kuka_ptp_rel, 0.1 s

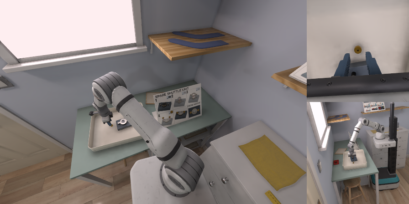R joints -37 56 88 0 36 -55, 540 361 60, 0 -1 -100, 100 3 0, 34. Torso joints 598. Base. Head -14 48. Camera 1 132 828, 65 -16 -74, -24 -97 0

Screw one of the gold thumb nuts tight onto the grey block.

PTP_REL {A1 0.03, A2 0.32, A3 -0.29, A4 0.26, A5 0.01, A6 0.10}
